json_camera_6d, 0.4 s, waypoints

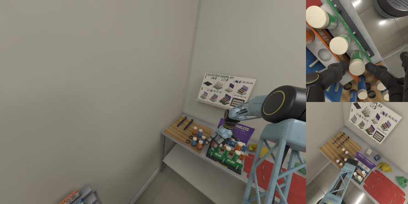R 554 346 842, -2 90 44, -97 9 -22, 37, tips 0 -31 176, 30 99 175, 0 29 178, -30 108 170. Base. Camera 854, 0 -89 -46
{"arm": {"position": [0.554, 0.346, 0.842], "rotation": [0.235, 0.434, -0.870, -0.972, 0.089, -0.218], "gripper": 0.037, "thumb": [0.000, -0.031, 0.176], "index": [0.030, 0.099, 0.175], "middle": [0.000, 0.029, 0.178], "ring": [-0.030, 0.108, 0.170]}, "base": [0.000, 0.000, 0.000]}

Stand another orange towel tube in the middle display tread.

{"arm": {"position": [0.550, 0.308, 0.833], "rotation": [0.235, 0.434, -0.870, -0.972, 0.089, -0.218], "gripper": 0.042, "thumb": [0.000, -0.034, 0.176], "index": [0.030, 0.119, 0.162], "middle": [0.000, 0.032, 0.178], "ring": [-0.030, 0.122, 0.159]}, "base": [0.000, 0.000, 0.000]}
